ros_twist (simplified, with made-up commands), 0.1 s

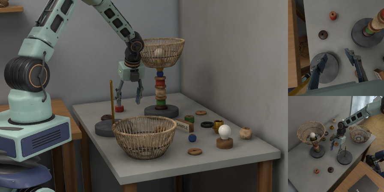R 584 32 851, 22 33 -92, 83 -56 0, 72. Base. Camera -962 -1171 1350, 79 57 -24, 58 -81 -4

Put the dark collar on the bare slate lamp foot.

twist: {linear: {x: 0.036, y: 0.225, z: -0.052}, angular: {x: 0.14, y: -0.08, z: 0.43}}
gripper: {position: 0.072}
cmd_vel: {linear: {x: 0.000, y: 0.000}, angular: {z: 0.00}}
